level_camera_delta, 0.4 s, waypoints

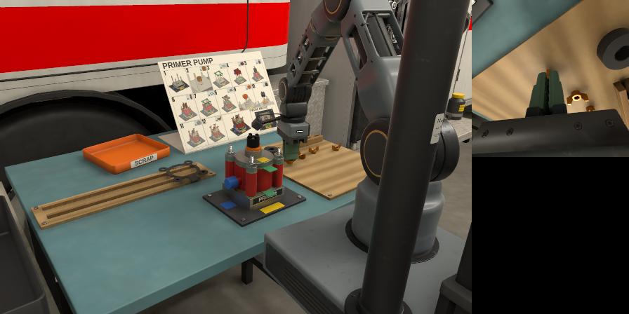R 159 432 1031, 0 100 0, -27 0 96, 3. Base. Camera 466, 0 39 92, 100 -1 0

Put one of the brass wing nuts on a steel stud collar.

R455426445500446500497 B500500500
